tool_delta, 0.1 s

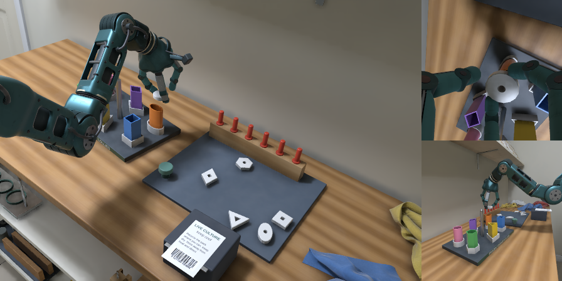R -73 556 932, 22 96 17, -74 28 -61, 40, tips 0 -24 150, 27 15 152, -27 15 152. Base. Camera 711, 6 61 79, 100 -10 0

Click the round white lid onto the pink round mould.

R437498485500495484485t500500500i491494497m509494497 B500500500
